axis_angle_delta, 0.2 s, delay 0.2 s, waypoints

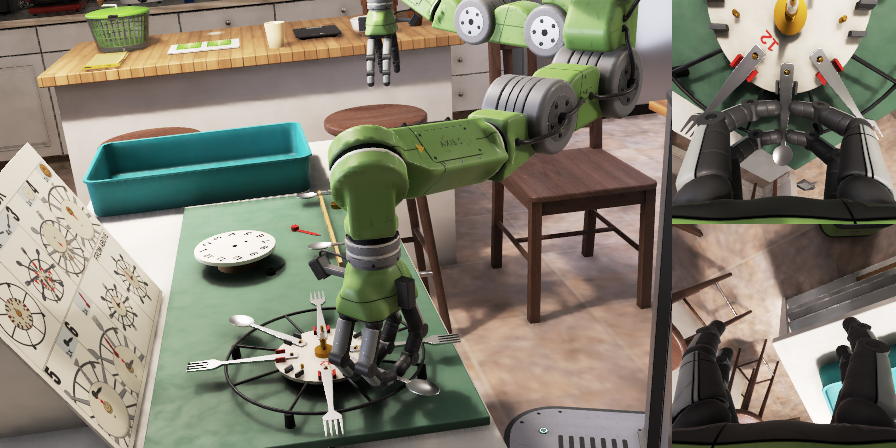R 516 -465 985, 0 0 -100, 0 100 0, 126, tips 18 -74 147, 18 74 147, -18 74 147, -18 -74 147. L 339 610 853, 0 -1 -100, -45 -89 1, 6, tips 18 12 130, 18 -10 131, -18 -9 131, -18 9 131. Base. Camera 171 1389 1362, 24 -90 -37, -97 -23 -8

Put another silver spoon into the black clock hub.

right position: 0.0 -0.1 0.0; index: 0.0 0.0 0.0; middle: 0.0 0.0 0.0; ring: 0.0 0.0 0.0
left position: 0.0 -0.1 -0.3; rotation: 0.96 -0.26 -0.07 0.5; gripper: 0.0; thumb: 0.0 -0.9 -0.6; index: 0.0 1.4 -0.9; middle: 0.0 1.1 -0.6; ring: 0.0 -1.2 -0.7
base: 0.0 0.0 0.0
